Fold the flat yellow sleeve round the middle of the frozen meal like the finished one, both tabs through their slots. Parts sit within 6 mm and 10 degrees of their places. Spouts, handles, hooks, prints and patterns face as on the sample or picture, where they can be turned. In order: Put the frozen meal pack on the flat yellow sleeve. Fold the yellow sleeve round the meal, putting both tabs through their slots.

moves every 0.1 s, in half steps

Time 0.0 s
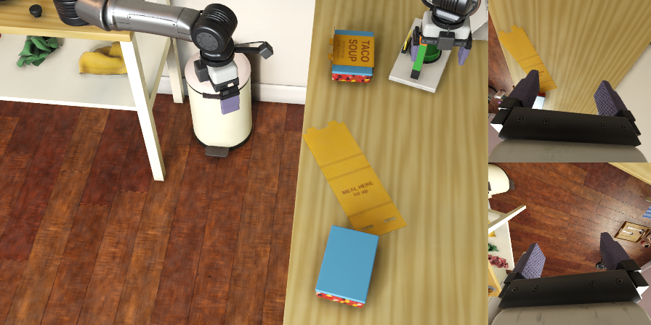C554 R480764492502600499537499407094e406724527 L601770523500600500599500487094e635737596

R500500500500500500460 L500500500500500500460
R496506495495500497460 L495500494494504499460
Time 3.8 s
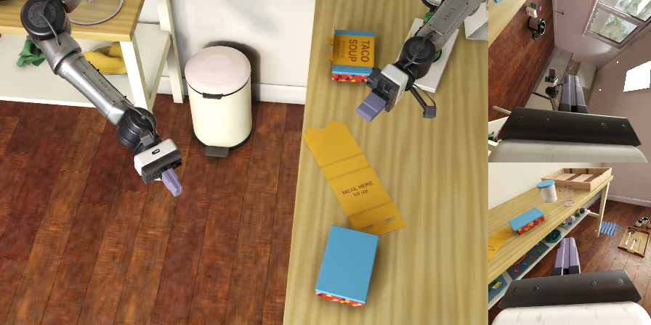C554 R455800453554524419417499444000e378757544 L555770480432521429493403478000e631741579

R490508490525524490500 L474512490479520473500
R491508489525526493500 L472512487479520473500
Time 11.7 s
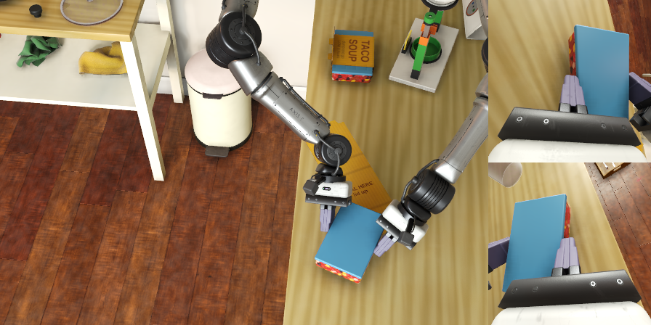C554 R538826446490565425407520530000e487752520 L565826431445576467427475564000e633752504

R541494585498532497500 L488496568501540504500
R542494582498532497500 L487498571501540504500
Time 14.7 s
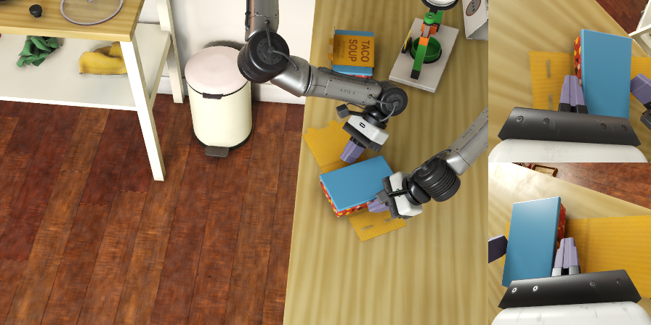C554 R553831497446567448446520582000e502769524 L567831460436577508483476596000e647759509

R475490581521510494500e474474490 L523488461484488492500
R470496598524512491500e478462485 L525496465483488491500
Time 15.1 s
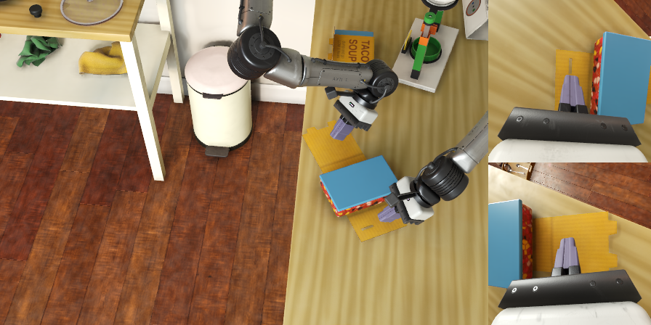C554 R548830516447577463454510588000e497763522 L572830452441580493474489596000e649755508

R469504606523514494500e488476492 L527504466483488491500
R475510591525514493500e478498502 L523508471481488489500
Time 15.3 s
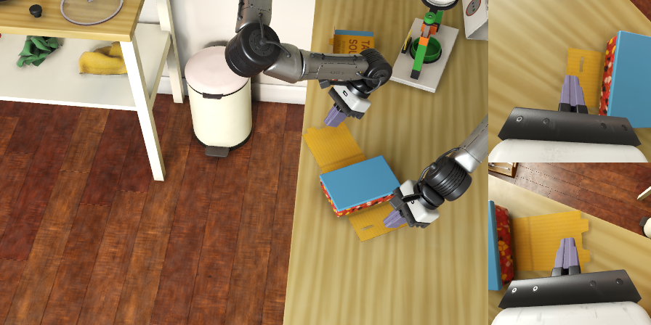C554 R545830526447580472458504590000e496760521 L575830448444582486470496595000e649753508

R479514570525514493500 L515514478481488489500
R490522539519510495500 L506520488487492493500
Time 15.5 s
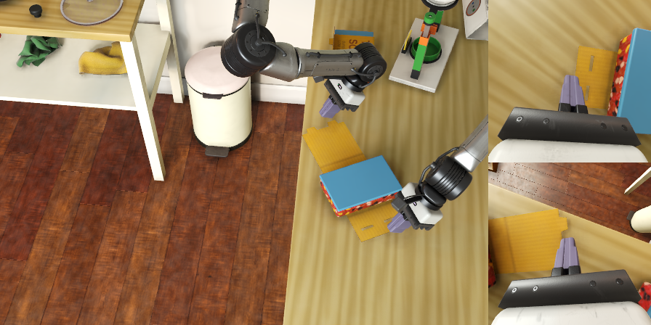C554 R543831534449584481462498592000e494761522 L577831446448582478466503594000e649751507

R497528512509506498500 L502528499
R502526499 L500526503
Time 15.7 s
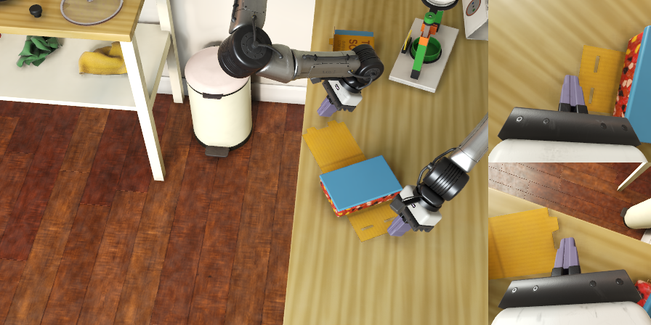C554 R542834536449585486464494593000e493763523 L577834445449582475464506593000e648752507

R502518499 L500518503
R499510498 L500508500
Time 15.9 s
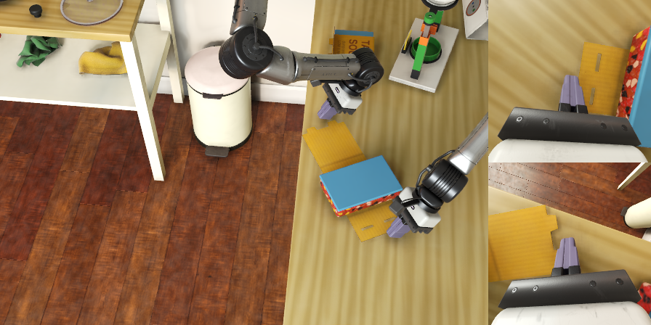C554 R542836536449585486464494593000e493765523 L577836446449582475464506593000e647753507

hold
hold
R501502494 L500504503
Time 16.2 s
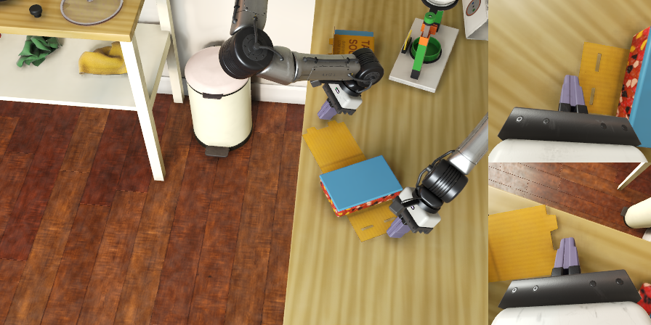C554 R542836536449585486464494593000e493765523 L577836446449582475465506593000e647753507

R502502493 L497502505
R504502489 L496502508
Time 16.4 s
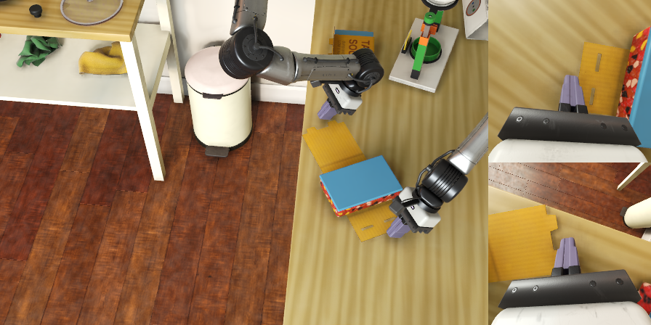C554 R542836536449585486464493593000e493765523 L577836446449582475464506593000e647753507

R504502486 L496502511
R505502483 L496502511
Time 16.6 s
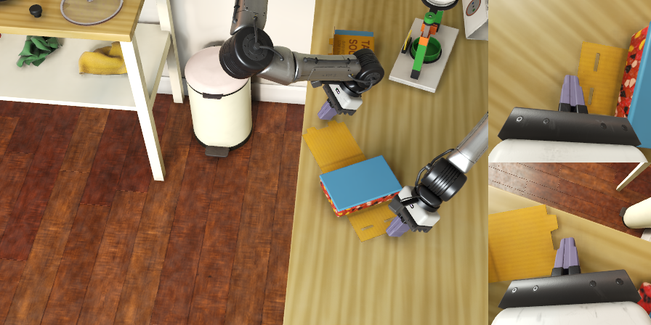C554 R542836535449585487464493593000e493764523 L576836447449582475464507593000e647753507

R505500483 L495500509
R503496488 L496496508
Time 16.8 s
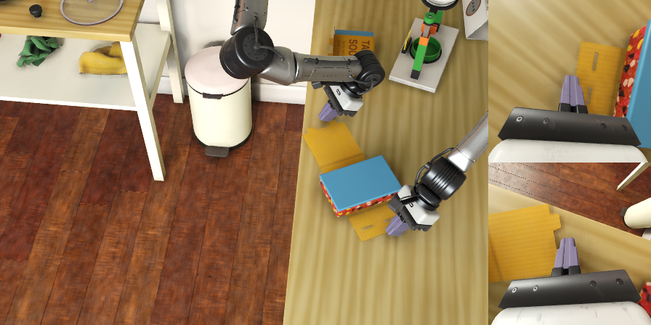C554 R543836534449585487464493593000e493764523 L576836447449582475464507593000e648752507

R502492493 L497492505
R499492498 L499494498503500500500
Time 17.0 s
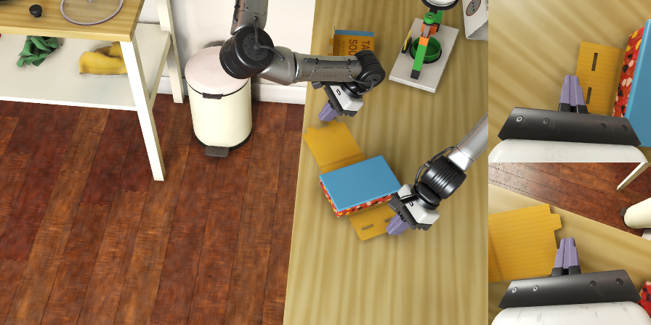C554 R543836534449585487464493593000e493764523 L576835447449582474464507593000e648751507

R498496504 L501500494
R498504504 L502504493
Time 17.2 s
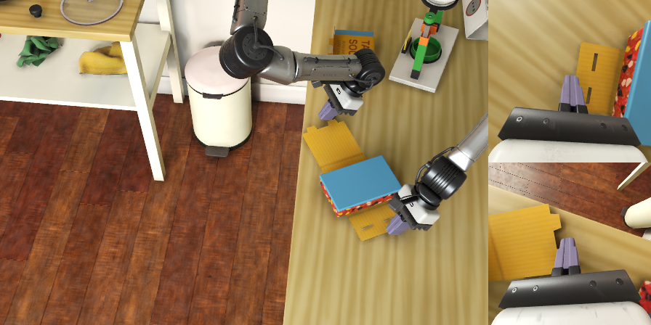C554 R543835534449585486464494593000e493764523 L576835447449583475464506593000e648752507

R498508501 L500508497
R502506496 L498506507
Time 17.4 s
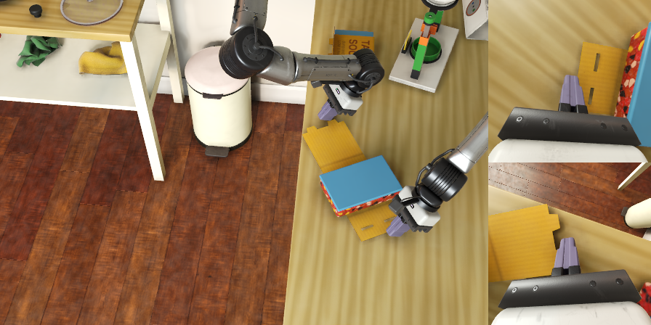C554 R542836535449585486464494593000e493764523 L576836446449583475464506593000e647753507

R504500489 L496502511
R504492489 L496496508
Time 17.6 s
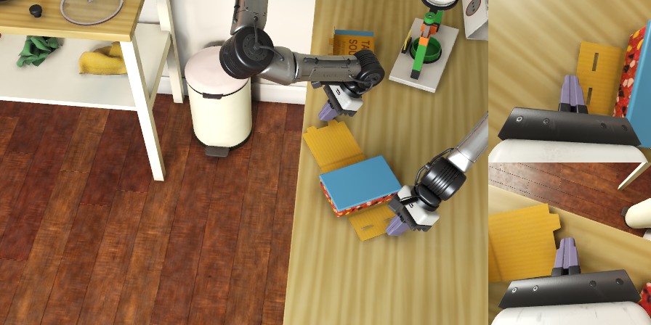C554 R543836534449585486464494593000e493764523 L576836447449583475464506593000e648752507

R504480492 L498490507
R504468489492500496500 L498484507
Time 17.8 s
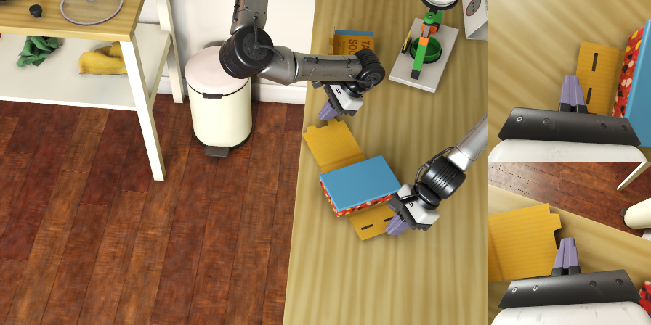C554 R543835534449585486464493593000e493764523 L576835447449582475464507593000e648751507

R504460486484500492500 L496484508
R506454482477500490500e502454483 L496484508
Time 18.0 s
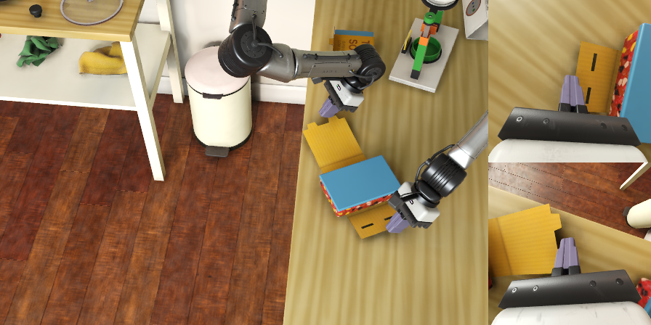C554 R543831533450585483464498593000e492761522 L576833447449582475464507593000e648749507

R509450480470500488500e513438477 L496486508504500502500
R512450473466500486500e509440480 L496490508507500502500
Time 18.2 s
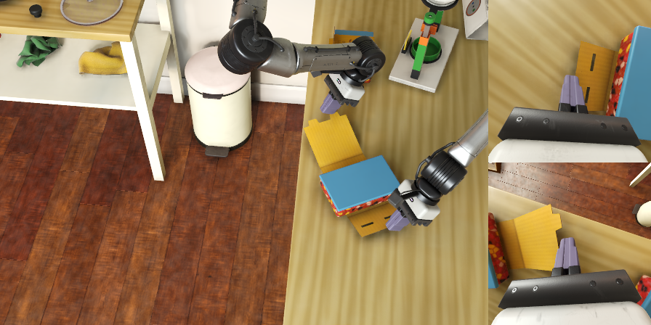C554 R544826532453585475464508593000e493755520 L576831448449582475464506593000e649748506

R512452467466502486500 L498494507507500502500
R513460464469502489500 L498498507
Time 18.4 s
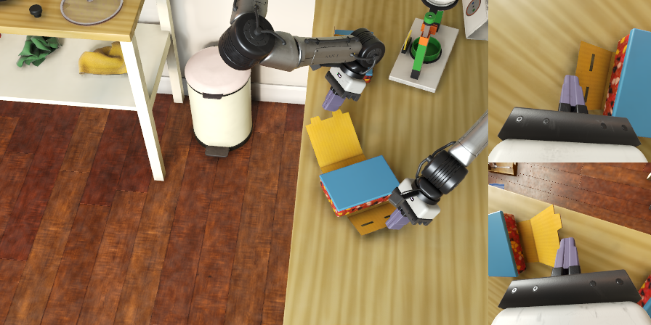C554 R545821529457583465465520591000e494751518 L576830448449583477464504593000e649748506

R512472467474500490500 L499500506504500502500
R508486481485500494500 L498500504
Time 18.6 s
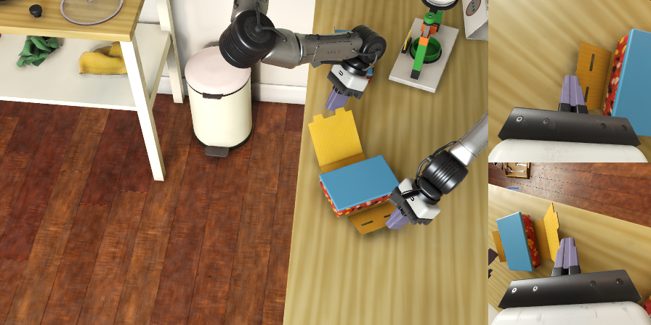C554 R546817526460581457466530589000e494748518 L576830448448583477464503593000e650748507

R501494494
hold
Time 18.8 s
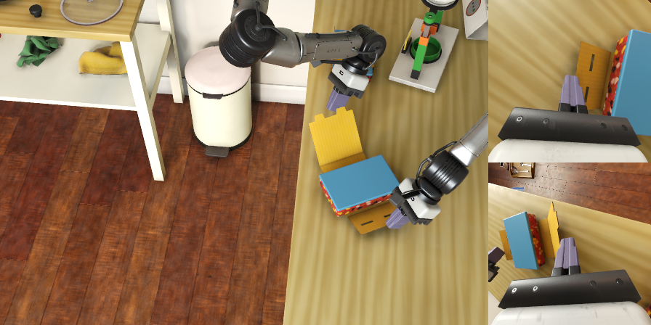C554 R546817525461580455466532588000e494748518 L576830448448583478464502593000e650749507

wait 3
R498502501
R497502502
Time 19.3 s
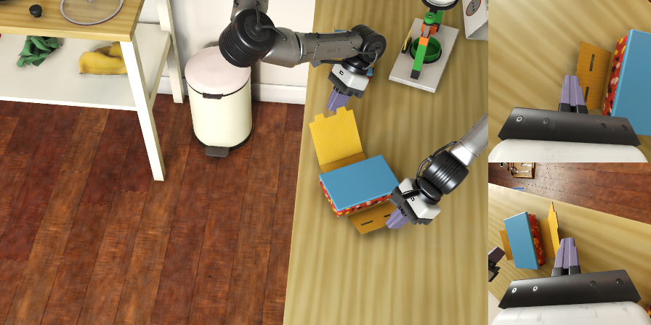C554 R546817525461580455466533588000e494748518 L576830448448583478464502593000e650749507

hold
hold
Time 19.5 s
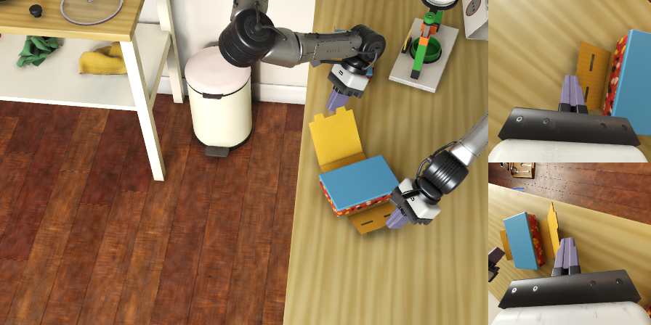C554 R546817525461580455466533588000e494748518 L576830448448583478464502593000e650749507

hold
R502486493497500502534
R508472481494502505500e521466491 L500502503502500499500
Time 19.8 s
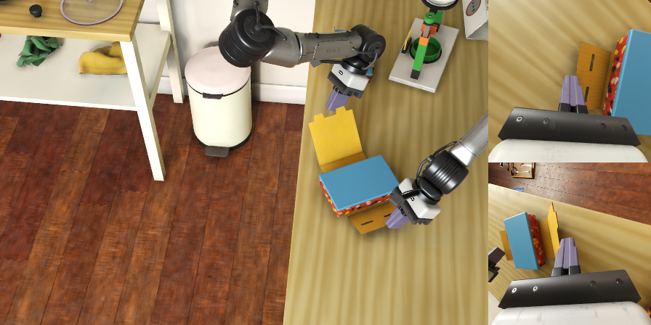C554 R546816525460580455466533588000e494748518 L576830449448583478464502593000e650749507

R517466461488504507500e540444486
R526474443486506511500 L498502501503500498500
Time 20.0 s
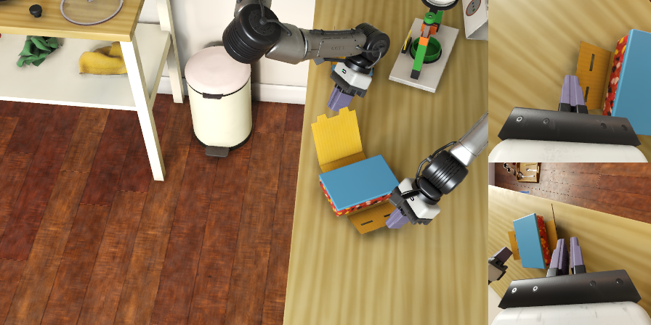C554 R548812521458577452466536587012e498742516 L576830449449583478464502593000e649748507

R532496444489508519500e554500498
R535518457494510528500e567528503 L500500503500500497500
